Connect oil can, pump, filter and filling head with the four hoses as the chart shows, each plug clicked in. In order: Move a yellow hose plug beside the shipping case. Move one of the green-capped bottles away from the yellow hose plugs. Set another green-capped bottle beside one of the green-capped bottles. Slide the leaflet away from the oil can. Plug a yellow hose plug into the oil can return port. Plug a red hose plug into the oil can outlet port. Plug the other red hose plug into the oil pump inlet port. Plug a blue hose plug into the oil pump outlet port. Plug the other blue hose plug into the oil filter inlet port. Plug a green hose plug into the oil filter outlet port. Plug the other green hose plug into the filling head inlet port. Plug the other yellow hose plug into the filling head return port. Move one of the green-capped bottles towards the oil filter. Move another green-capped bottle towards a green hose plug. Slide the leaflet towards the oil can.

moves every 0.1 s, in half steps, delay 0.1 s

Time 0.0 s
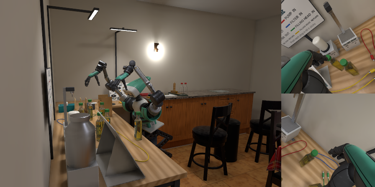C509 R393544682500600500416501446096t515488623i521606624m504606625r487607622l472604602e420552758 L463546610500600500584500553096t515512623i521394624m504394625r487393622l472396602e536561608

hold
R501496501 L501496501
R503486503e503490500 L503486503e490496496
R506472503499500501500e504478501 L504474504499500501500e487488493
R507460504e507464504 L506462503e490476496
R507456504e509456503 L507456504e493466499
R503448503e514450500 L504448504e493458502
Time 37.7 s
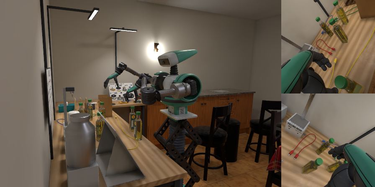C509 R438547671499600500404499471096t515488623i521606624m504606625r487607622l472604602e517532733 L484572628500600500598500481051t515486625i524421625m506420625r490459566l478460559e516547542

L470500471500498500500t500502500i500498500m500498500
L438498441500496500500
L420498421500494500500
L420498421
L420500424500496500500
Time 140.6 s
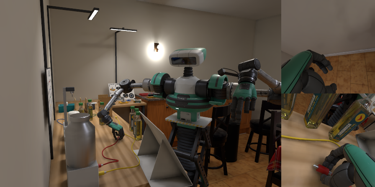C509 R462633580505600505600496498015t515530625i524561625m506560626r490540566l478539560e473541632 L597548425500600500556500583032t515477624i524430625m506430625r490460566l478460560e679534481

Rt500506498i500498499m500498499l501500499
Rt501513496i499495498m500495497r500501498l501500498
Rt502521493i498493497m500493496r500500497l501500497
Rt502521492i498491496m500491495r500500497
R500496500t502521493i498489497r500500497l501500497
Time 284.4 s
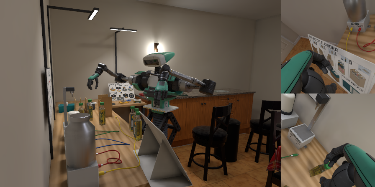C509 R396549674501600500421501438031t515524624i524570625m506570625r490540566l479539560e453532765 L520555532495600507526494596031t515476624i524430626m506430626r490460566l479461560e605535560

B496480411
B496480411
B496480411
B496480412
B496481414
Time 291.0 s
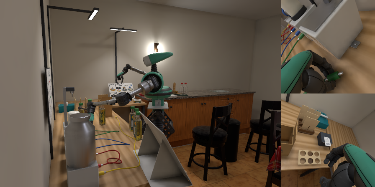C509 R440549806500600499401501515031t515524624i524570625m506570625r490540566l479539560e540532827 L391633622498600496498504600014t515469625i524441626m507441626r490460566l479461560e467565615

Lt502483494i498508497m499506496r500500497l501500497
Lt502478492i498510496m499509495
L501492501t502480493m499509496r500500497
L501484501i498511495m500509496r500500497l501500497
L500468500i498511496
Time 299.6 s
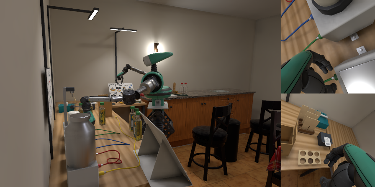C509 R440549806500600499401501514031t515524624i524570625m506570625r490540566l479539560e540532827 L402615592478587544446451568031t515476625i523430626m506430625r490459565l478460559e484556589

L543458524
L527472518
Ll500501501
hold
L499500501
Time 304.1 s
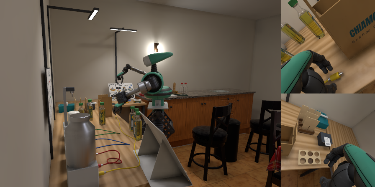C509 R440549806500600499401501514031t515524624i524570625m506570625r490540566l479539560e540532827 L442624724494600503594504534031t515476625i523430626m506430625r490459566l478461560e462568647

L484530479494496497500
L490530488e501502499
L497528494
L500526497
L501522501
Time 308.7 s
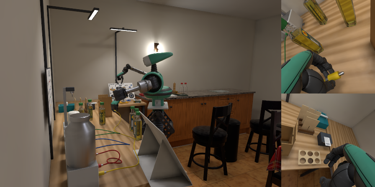C509 R440549806500600499401501514031t515524624i524570625m506570625r490540566l479539560e540532827 L440611702511598516568480571011t515468624i524442625m506442625r490457556l478459551e459556627

L497492439512466487500t502482494i497510496m499507497e514484439
L497490436512466490500
L497490431513466493500t503482494i498511496
L495492427513466493500
L495492424513466493500
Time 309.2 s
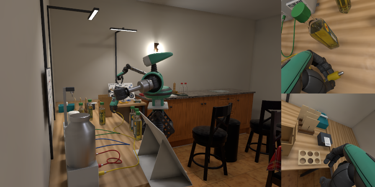C509 R440549806500600499401501514031t515524624i524570625m506570625r490540566l479539560e540532827 L439609687512594531542467585011t515468624i523442625m506443625r490457556l478458551e465555610

L495492424514466494500
L495490424514464494500
L497490422514464494500e551482432
L494492422513466495500e552478436
L490496421511468497500
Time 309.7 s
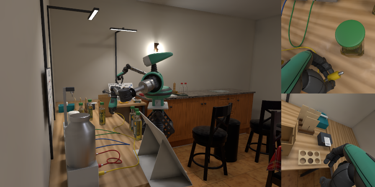C509 R440549806500600499401501514031t515524624i524570625m506570625r490540566l479539560e540532827 L438607668505589546512454588011t515468624i523442625m506443625r490457556l478459551e478552592

L477504417504470498500
L465510415496472499500
L457512412490472502500t502481494i499510497m500508496
L454510412489472503500
L453502413490472504500t502480493
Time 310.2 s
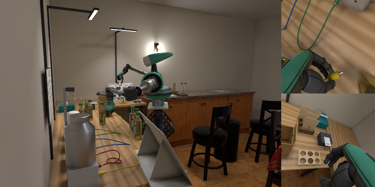C509 R440549806500600499401501515031t515524624i524570625m506570625r490540566l479539560e540532827 L430608646493589545489454588011t515468624i524441626m506443625r490457556l478458551e486549584

L454496418487470505500t502478493i497511496m499509496
L454512421484470502500
L453534425482470499500e482502513
L457546429482474496500i498512496e478508518
L462542436484476496500
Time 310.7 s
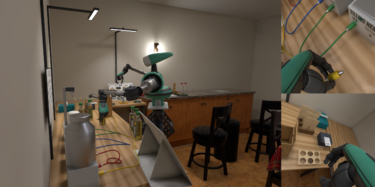C509 R440549806500600499401500515031t515524624i524570625m506570625r490540566l479539560e540532827 L417613625482593531467465588011t515467625i523441626m506443625r490457556l478458551e485549586

L469536446487480496500
L475526457489486497500
L487516476493492499500
L497506492
hold
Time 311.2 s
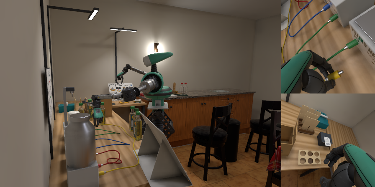C509 R440549806500600499401501515031t515524624i524570625m506570625r490540566l479539560e540532827 L411620614482596520454474585011t515467625i523441626m506443625r490457556l478459551e481552589

hold
hold
L473506494501502496500
L446512487504504493500
L433514486504504493500
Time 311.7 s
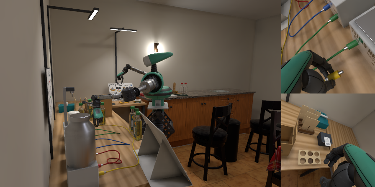C509 R440549806500600499401500515031t515524624i524570625m506570625r490540566l479539560e540532827 L408620613483596521455474585011t515467625i523441626m506443625r490457556l478458551e478553592

L436512486503502494500
L449506487501502496500
L464502488
L479498491
L484498493
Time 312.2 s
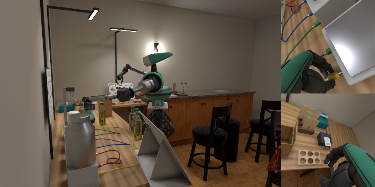C509 R440549806500600499401501515031t515524624i524570625m506570625r490540566l479539560e540532827 L395623610488597523455474585011t515467625i523441626m506443625r490457556l478458551e470554602

L487498493
L487500496500498500500
L491500497
hold
hold
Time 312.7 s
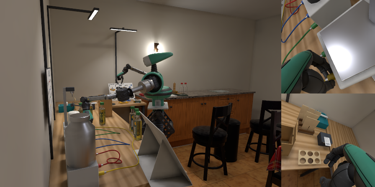C509 R440549806500600499401500514031t515524624i524570625m506570625r490540566l479539560e540532827 L393623609488597523454474585011t515467625i523441626m505442625r490457556l478458551e468554604

hold
L491498497500496500500t504475490i498515494m500512494
L487498499501492499500t505465484i497520492m500517491
L484498499501490499500t506464482i497521491m499518490
L483498500500492500500t505464482
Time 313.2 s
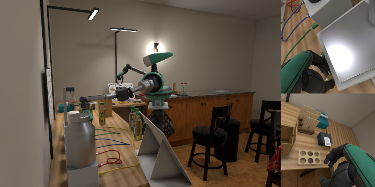C509 R440549806500600499401500514031t515524624i524570625m506570625r490540566l479539560e540532827 L392623609489597523450475583010t516467625i526442626m510443625r490457556l478459551e467554607

L479494499
L474494498i491518492m495517491
L472496501
L470498502
L470500502
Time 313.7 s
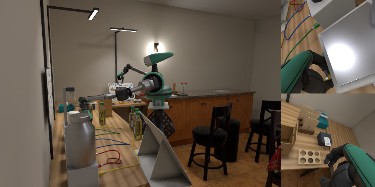C509 R441548806500600499401500514031t515524624i524570625m506570625r490540566l479539560e540532827 L392622608489597522447476581009t513465624i529442626m510440626r490457556l478458551e465554610

L469502501
L470498499
L472492495
L473494494500506506500
L473498494500508506500
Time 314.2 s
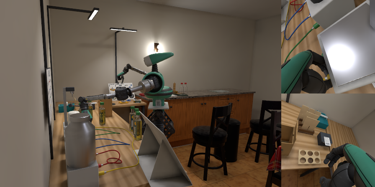C509 R441548806500600499401500514031t515524624i524570625m506570625r490540566l479539560e540532827 L391622608490597522448476582009t512464623i529442626m509439626r490457556l478459551e465554611

L474500495
L473502496
L472502498499504507500
hold
L473502496
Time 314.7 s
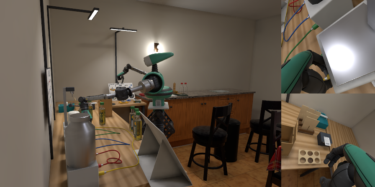C509 R441548806500600499401500514031t515524624i524570625m506570625r490540566l479539560e540532827 L391622608490597522450476583009t512465624i529442626m509440626r490457556l478459551e465554610

hold
hold
L487502499
L500500500t505473489i493515494m497516493e516492468
L503500500502502504500t501491497i497505498m499505498
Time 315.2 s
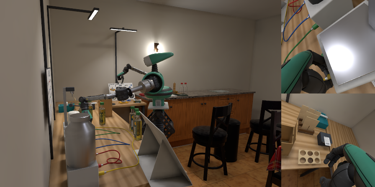C509 R440549806500600499401500515031t515524624i524570625m506570625r490540566l479539560e540532827 L392622608488597522450475583009t513465624i529442626m509440626r490457556l478458551e466554607

Lt499500500i500499500m500499500
Lt499501500m501498500
Lt499501500i501499500m501497500
Lt499501499i500498500m501497500
Lt500504499i500493499m500495499r500501501l500501501
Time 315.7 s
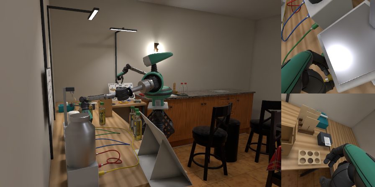C509 R440549806500600499401501515031t515524624i524570625m506570625r490540566l479539560e540532827 L392622608487597523451474583015t512468624i529439626m509437626r490457556l478458551e467553606

Lt502510499i498489499m499491499r500500503l501502503
Lt503511500i497491500m498494500r500501504l501502505
Lt503506501i497496500r500501503l500500504
L503496500t501500501i497500500r500503504l500500503
L508482497m499500500r500502504
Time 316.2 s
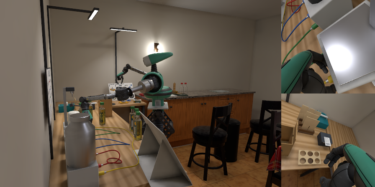C509 R440549806500600499401501515031t515524624i524570625m506570625r490540566l479539560e540532827 L392622608488597523451474583034t515478624i525430625m507430626r490459561l478460556e468553605

L516466498t500498500l500500502
L526456502r500500502
L534454510r500500502l500500502
L543454519r500500502
L544458523l501500501
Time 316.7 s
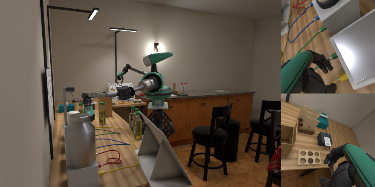C509 R440549806500600499401501515031t515524624i524570625m506570625r490540566l479539560e540532827 L399612610487597522451474583031t515476624i524430625m506430626r490460565l478460559e473550597

L530472515l501500501
hold
Ll500501501
hold
hold
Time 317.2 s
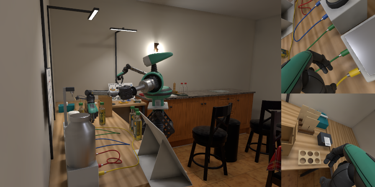C509 R440549806500600499401501515031t515524624i524570625m506570625r490540566l479539560e540532827 L402609612487597523451474583031t515476624i524430625m506430626r490460566l478461560e475549594

L481514493
L464530485499500501500
L456540483497500503500
L460538484499500504500
L470536491
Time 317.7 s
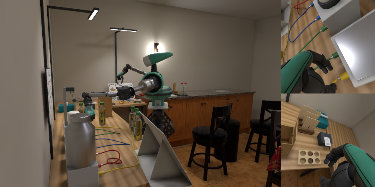C509 R439549806500600499401501515031t515524624i524570625m506570625r490540566l479539560e540532827 L394616608486596522452474584031t515476624i524430625m506430626r490460566l478461560e471551600

L483534498
L490532504
L493528504499500501500
L494518503
hold
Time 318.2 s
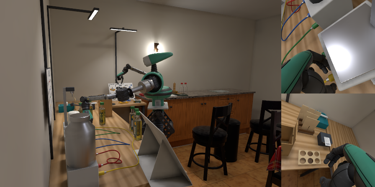C509 R440549806500600499401501515031t515524624i524570625m506570625r490540566l479539560e540532827 L392623609486596522452474584031t515476624i524430625m506430626r490460566l478461560e468554605

L500500500
Lt500498500i500502500m500503500
Lt500495500i500505500m500506500
hold
Lt500496500i500505500m500506500
Lt500496500i500505500m500506500
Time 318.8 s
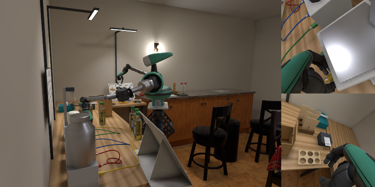C509 R440549806500600499401501515031t515524624i524570625m506570625r490540566l479539560e540532827 L392623609485596522452474584021t515471624i524435625m506436626r490460566l478461560e468554605

Lt500496500i500505500m500506500
Lt500496500i500505500m500506499
Lt500501500i499505500m500504499
Lt500499500i499501500m500502499
Lt501491497i499503498m500504498r500500499l501500499
